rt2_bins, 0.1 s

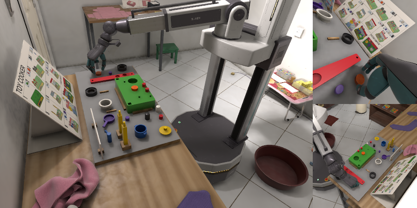R 699 -310 889, 0 0 -100, 99 12 0, 42, tips 15 19 122, 24 76 123, 6 76 123, -8 31 78, -18 32 70. Base. Camera 1080 712 1473, -49 -62 -61, -81 59 4

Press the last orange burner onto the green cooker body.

0 128 128 125 128 128 128 170 128 128 128 128 127 128 128 128 128 128 128 128 128 128 128 128 128 128
